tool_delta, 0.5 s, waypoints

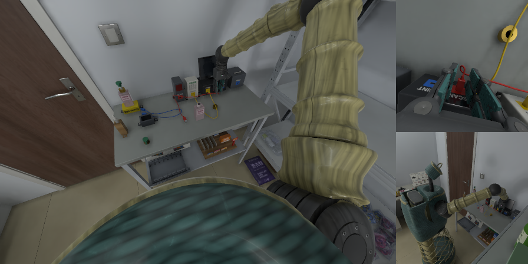R 143 554 822, 0 100 0, -93 0 -36, 28. Base. Head -20 52. Camera 614, 0 79 61, 100 0 0

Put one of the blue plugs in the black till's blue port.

R534568456506481479514 B500500500 E500500
